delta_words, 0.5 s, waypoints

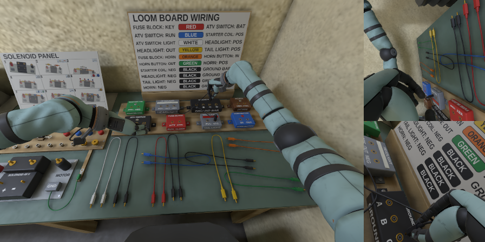R 146 448 569, -4 100 2, -56 -4 82, 0, tips 12 30 105, 15 48 106, 6 37 54. L -139 377 311, 26 71 65, -93 0 37, 12, tips 14 -22 91, 14 -57 92, 6 -36 62. Base. Head -3 43. Camera 544, 0 74 67, 100 -1 0

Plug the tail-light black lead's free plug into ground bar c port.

R down 5 cw 2 tipleft 1 close 1t502514495i501486495m500500500 L close 1t500501499i500499500m500500500 B500500500
